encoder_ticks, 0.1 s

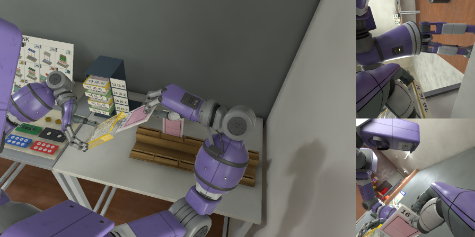R joints 65 26 11 101 116 -98 -36, 415 -156 413, 8 76 -64, -10 65 76, 0, tips 16 39 124, 24 54 125, 7 54 125, -10 42 56. L joints 61 36 -33 91 121 -103 -143, 405 78 188, 9 -86 -51, 99 12 -2, 90, tips 14 9 124, 21 -95 125, 4 -96 126, -13 -96 122. Torso joints 485. Base. Camera 24 -382 857, 64 25 -72, 40 -91 5
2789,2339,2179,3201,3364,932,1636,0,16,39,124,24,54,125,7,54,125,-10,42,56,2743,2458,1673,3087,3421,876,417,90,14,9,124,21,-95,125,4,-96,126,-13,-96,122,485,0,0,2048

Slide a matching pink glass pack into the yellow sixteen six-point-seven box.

2774,2329,2187,3210,3359,943,1626,0,17,48,121,23,49,123,6,49,123,-10,41,57,2743,2458,1673,3087,3421,876,416,75,15,-32,126,20,-67,124,4,-79,124,-12,-90,123,485,0,0,2048
